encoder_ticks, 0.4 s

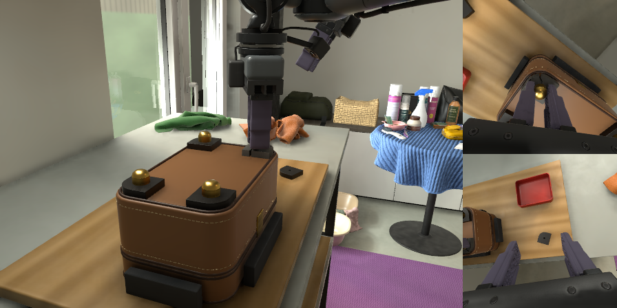R joints 2 51 -43 125 -33 -63 -78, 365 -196 248, 47 7 -88, -10 -99 -13, 63. L joints 9 -7 -35 79 48 -89 4, 423 43 158, 0 0 -100, -29 96 0, 19. Torso joints 735. Base. Camera 342 583 319, 21 -92 -33, -97 -22 0
2074,2627,1558,3470,1671,1330,1155,63,2146,1972,1653,2943,2596,1034,2096,19,735,0,0,2048

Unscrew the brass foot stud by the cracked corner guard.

2074,2627,1558,3470,1672,1330,1154,63,2161,1943,1655,2906,2743,1050,2508,10,736,0,0,2048
